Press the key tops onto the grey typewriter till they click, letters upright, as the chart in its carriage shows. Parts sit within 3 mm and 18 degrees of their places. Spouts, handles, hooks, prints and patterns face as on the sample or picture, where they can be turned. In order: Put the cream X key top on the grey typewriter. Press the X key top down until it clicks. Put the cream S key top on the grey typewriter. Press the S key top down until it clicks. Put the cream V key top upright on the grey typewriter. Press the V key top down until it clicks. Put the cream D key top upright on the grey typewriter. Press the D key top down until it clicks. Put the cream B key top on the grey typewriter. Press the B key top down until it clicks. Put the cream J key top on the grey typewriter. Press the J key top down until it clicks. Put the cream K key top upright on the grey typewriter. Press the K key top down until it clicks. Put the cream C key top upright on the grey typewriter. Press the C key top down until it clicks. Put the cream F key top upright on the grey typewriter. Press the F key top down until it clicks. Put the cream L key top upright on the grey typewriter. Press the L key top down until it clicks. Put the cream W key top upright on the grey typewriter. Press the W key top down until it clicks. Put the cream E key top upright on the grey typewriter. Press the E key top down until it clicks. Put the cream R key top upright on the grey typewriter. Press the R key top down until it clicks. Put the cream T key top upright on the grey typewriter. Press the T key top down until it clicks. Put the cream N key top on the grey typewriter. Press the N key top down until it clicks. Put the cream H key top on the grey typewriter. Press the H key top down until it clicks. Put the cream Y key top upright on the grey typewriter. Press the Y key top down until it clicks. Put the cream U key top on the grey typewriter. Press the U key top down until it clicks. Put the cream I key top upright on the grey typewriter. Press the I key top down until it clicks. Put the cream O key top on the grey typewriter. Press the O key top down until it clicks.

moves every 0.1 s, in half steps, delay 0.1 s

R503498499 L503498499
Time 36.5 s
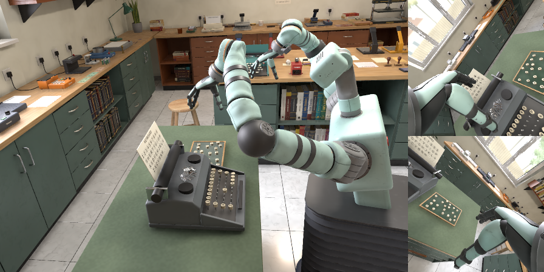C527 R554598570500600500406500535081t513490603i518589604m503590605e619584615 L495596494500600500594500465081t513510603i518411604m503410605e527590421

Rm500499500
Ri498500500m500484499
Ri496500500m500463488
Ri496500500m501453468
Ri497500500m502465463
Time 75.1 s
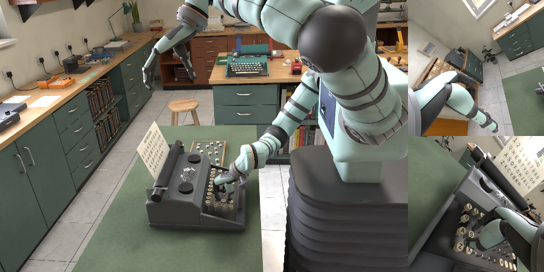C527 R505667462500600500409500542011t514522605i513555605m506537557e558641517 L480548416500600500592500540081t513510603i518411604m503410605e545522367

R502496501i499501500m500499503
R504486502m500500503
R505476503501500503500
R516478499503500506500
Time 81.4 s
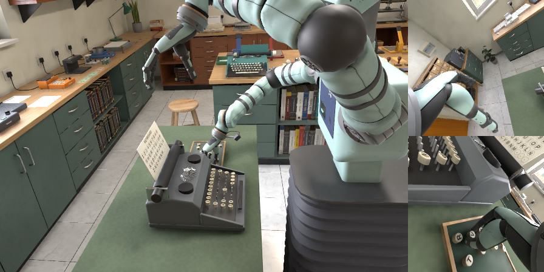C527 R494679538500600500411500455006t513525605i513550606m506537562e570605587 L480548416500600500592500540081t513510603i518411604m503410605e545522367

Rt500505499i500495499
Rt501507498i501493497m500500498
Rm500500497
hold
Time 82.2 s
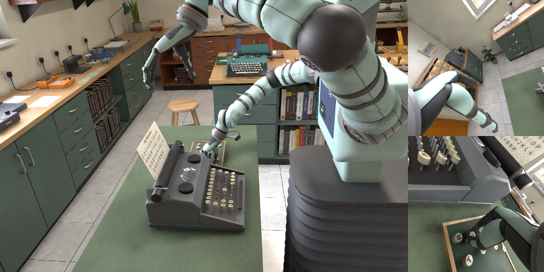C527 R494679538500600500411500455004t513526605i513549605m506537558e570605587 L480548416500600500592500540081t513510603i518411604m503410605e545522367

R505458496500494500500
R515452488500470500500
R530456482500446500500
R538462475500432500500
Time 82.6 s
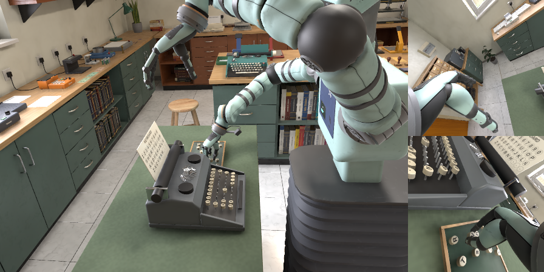C527 R496671536500600500419500442005t512526605i513549605m506537556e569597590 L480548416500600500592500540081t513510603i518411604m503410605e545522367

R542470472500424500500
R544474469500418500500
R544472469498418499500
R544474469499418497500
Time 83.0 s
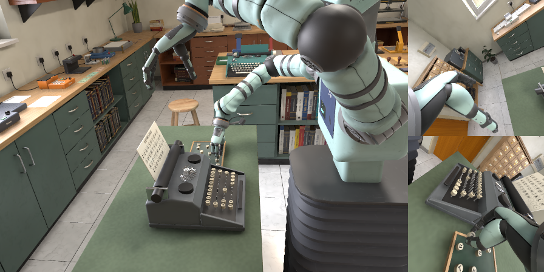C527 R505665530499600501464500407005t512526604i513549605m506537556e568594590 L480548416500600500592500540081t513510603i518411604m503410605e545522367

R540474467501418498500
R533480463500418500500
R525484457498418499500
R513490450499418497500
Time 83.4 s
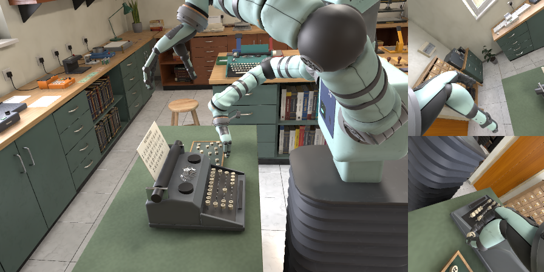C527 R513661523499600500524500403005t512526604i513549605m506537556e559596584 L480548416500600500592500540081t513510603i518411604m503410605e545522367

R504496446501418498500
R501500442500418500500
R501500442502420501500
R500498444502420501500
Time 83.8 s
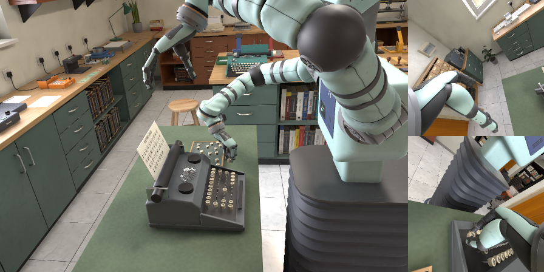C527 R514661511500600499577500436005t512526604i513549605m506537556e543599569 L480548416500600500592500540081t513510603i518411604m503410605e545522367

R500498444500420500500t502506499i501495499
R500498444500420500500
R500498444502420501500
R501498446502422501500
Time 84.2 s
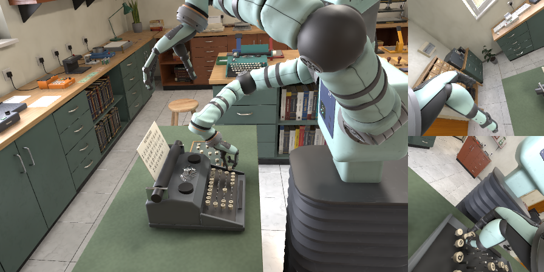C527 R513661499500600500600500493005t513526605i514549606m506537556e531599550 L480548416500600500592500540081t513510603i518411604m503410605e545522367

R501498446502422501500
R501498446499420502500
R499500445499420502500
R501500446500424500500
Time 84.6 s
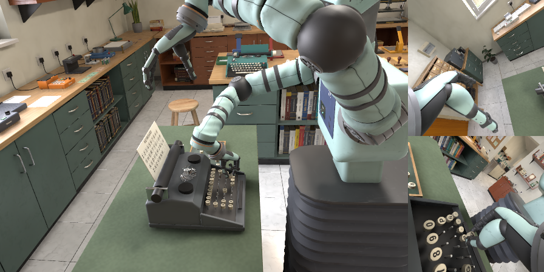C527 R513662488500600500589500545004t514526605i514549606m506537556e527598535 L480548416500600500592500540081t513510603i518411604m503410605e545522367

R502498449500426500500e493488428
R500500457499434502500e495484441
R500504466499448502500e499490454
R502510479499468502500e504504471
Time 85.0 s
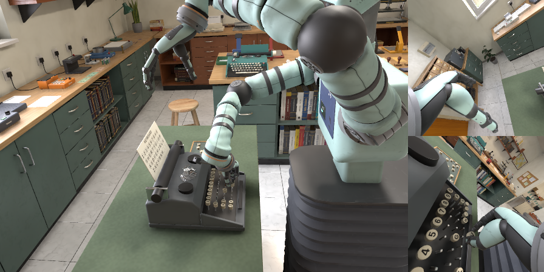C527 R513662477501600500552499586004t514526605i514549606m506537556e525596519 L480548415500600500592500540081t513510603i518411604m503410605e545522367

R503518490499484502500e506516485
R503514499e504514493
Re502508501
R501496503500500500500
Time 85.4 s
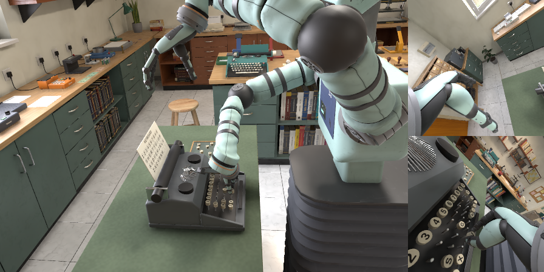C527 R513666473500600500537500593004t514526605i514549606m506537556e526597515 L480548416500600500592500540081t513510603i518411604m503410605e545522367

hold
hold
hold
R504498502
hold
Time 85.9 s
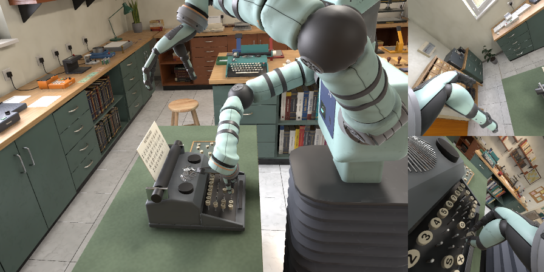C527 R512666473500600500537500593004t514526605i514549606m506537556e526598515 L480548416500600500592500540081t513510603i518411604m503410605e545522367

R504498505
hold
hold
hold
R503502504500506500500
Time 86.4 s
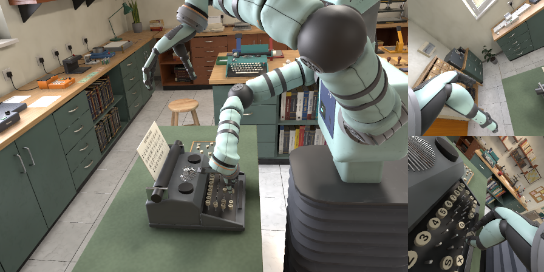C527 R513666474500600500537500593004t514526605i514549606m506537556e526598515 L480548416500600500592500540081t513510603i518411604m503410605e545522367

R503504504500510500500
R503506504500512500500
R501508503500512500500
R501510503
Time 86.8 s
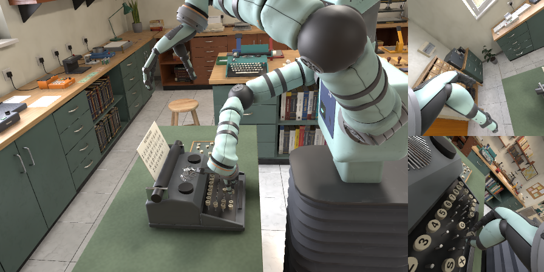C527 R513667474500600500544499590004t514526605i514549606m506537556e526599515 L480548416500600500592500540081t513510603i518411604m503410605e545522367

R503510504499502502500
R504506502
hold
hold
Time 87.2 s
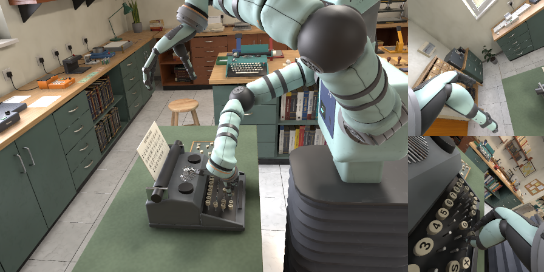C527 R513669474500600500546500589004t514527605i514549606m506537556e527600515 L480548416500600500592500540081t513510603i518411604m503410605e545522367

hold
R502494501
R502492501
R502492501500496500500
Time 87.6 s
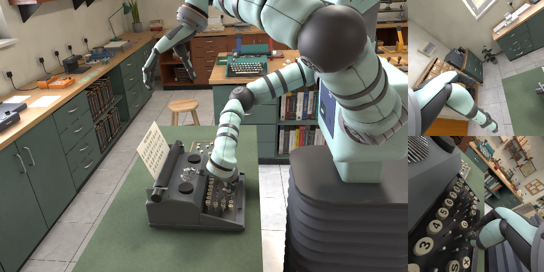C527 R513669474500600500545500589004t514527605i514549606m506537556e527600515 L480548416500600500592500540081t513510603i518411604m503410605e545522367

R500496500500492500500
R500500500
R502504501
hold
